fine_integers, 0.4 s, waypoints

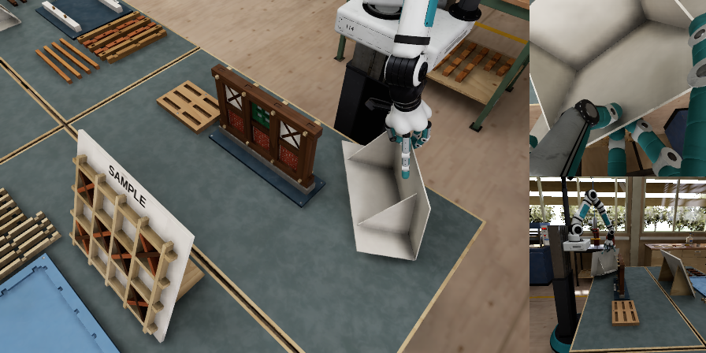R 345 290 291, -23 25 -94, -63 70 34, 0, tips 0 -6 145, 99 -32 140, 5 7 147, -6 7 147, -100 -32 140. Base. Camera 1068 437 1007, -43 -40 -81, -68 74 -1
34540,28999,29092,10717,-27789,-4811,27,0,-606,14536,9947,-3217,13966,535,707,14693,-634,706,14651,-9994,-3221,13986,0,0,0

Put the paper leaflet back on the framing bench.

32688,28080,31478,13593,-26110,-4565,590,0,1140,13262,9167,-2998,14404,-674,-887,13387,664,-786,13357,-9396,-3039,14327,3,16,0
